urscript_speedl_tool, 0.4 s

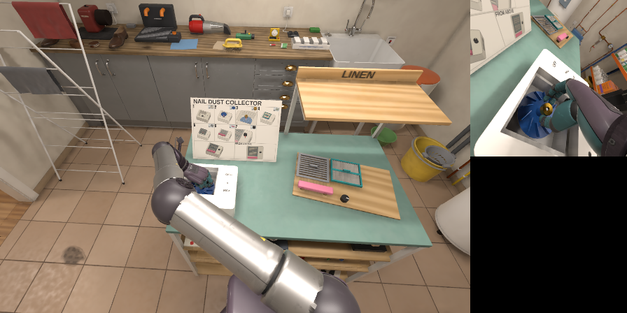R -144 789 512, 0 100 0, 99 0 -12, 31, tips 15 24 125, 24 69 125, 6 70 126, -10 39 64, -21 39 58. Base. Camera 846, 0 77 64, 100 0 0

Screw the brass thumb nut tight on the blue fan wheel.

speedl(in_tool([-0.001, -0.001, 0.000, 0.01, 0.00, -1.93]), a=5)
rq_move(173)
set_thumb([0.000, 0.000, 0.000])
set_index([0.000, 0.000, 0.000])
set_middle([0.000, 0.000, 0.000])
set_ring([0.000, 0.003, 0.001])
set_little([0.000, 0.000, 0.000])
set_base([0.000, 0.000, 0.000])
